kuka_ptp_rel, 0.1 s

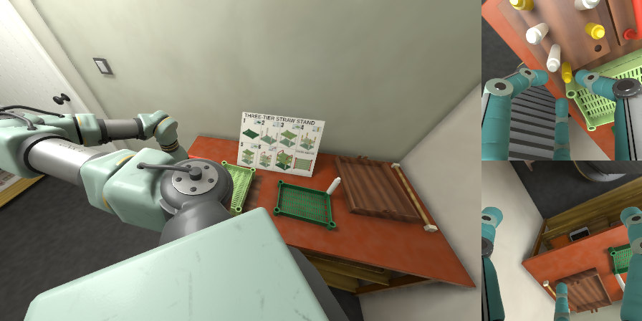R joints 92 35 -78 115 -127 126 126, 429 -140 321, 0 0 -100, 0 100 0, 142, tips 0 -82 147, 71 41 147, -71 41 147. L joints 82 146 -106 126 -120 82 9, -11 562 179, 0 0 -100, 61 79 0, 39, tips 0 28 147, 24 -14 146, -24 -14 146. Torso joints 441. Base. Head 67 46. Camera 52 76 698, 27 65 -71, 92 -38 0

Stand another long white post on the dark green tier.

R: PTP_REL {A1 -0.01, A2 0.03, A3 0.01, A4 0.05, A5 0.00, A6 -0.01, A7 0.03}
L: PTP_REL {A1 -1.27, A2 -0.43, A3 -0.61, A4 -0.08, A5 0.85, A6 -2.13, A7 0.94}
L: GRIP(39.2)
